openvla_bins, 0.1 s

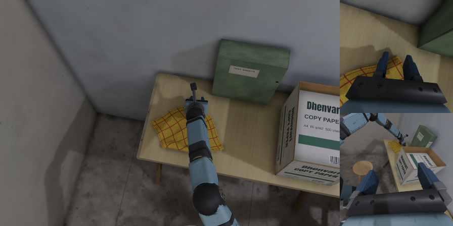R 702 329 970, -81 -37 46, 37 -93 -9, 94. L 120 -53 1532, 10 -39 92, 99 8 -8, 37. Camera 1459, -4 -36 -93

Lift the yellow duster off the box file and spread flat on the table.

128 128 128 128 128 128 255 121 129 125 130 124 118 190
